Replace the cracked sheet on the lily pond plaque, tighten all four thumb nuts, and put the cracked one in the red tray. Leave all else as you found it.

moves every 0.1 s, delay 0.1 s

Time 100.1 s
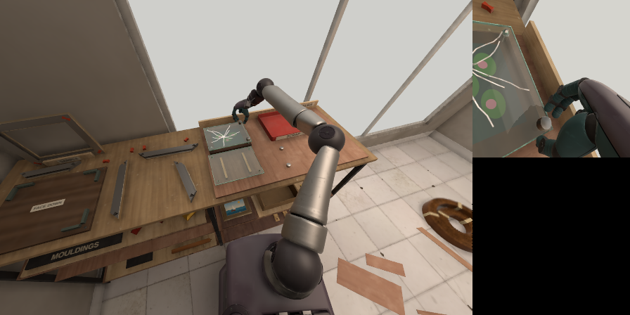C550 R506635429501600500422501562034t516523624i523573625m506572625r490541561l478540555e569585337

R500501498501567501500t499500501r500500502l501500502
R501500499501568501500r500500502
R501497499502569501500r500500502l500500502e424457484
R502495500502571501500r500500502
R501495500502573500500t501500500m500499500
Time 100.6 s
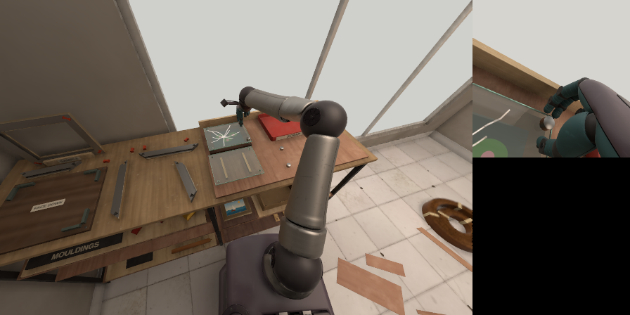C550 R506637429500600498499502600034t514523625i523571625m506572625r490540565l478540558e552560327

R501496501502576499500
R499497501501577499500t501502500i500499500m500499500l501499501
R498499500501568498500t500511500i500489500m500489500
R497501498501554499500t500508498i500496499m500496499l501500500
R497502496500536499500t500505500i500495500m500496500
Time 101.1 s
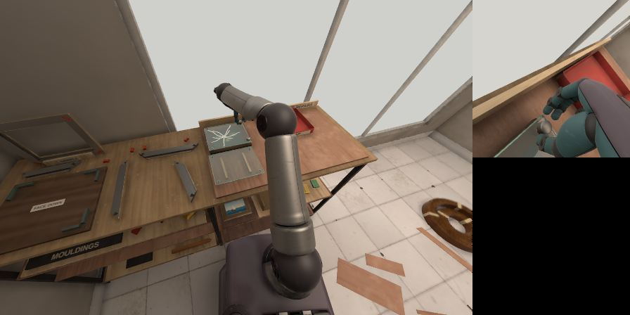C550 R507636430499600500580501559023t515527625i523566626m506566626r490540566l479539560e526563331

Rt501504499i500498500m500498500
Rt502514496i499492498m500493498r500500498l500500498
Rt503524491i499488496m499488495r500500497l500500497
R501500499t503525490i499488496m499489495r500500497
R502499499500501500500t503524491i498488496r500500497l501500498
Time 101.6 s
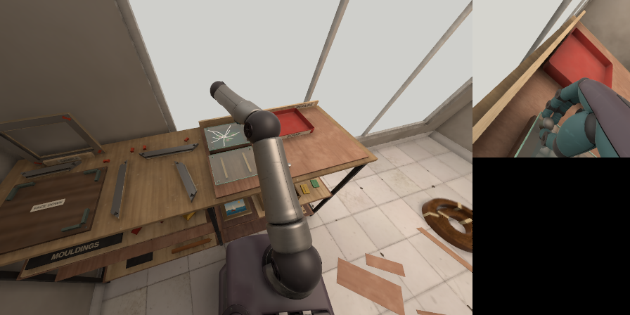C550 R506637429499600500592500539011t515534623i524561625m506560624r490540563l479539557e519572335

Ri498488496m500491496r500500497l501501498
Rl501501498
Rr500500497l500500498
R502499499500495500500l500500498e506497500
R502499500500487500500e512489496
R502499500500471500500t504524490r500501498l500501498
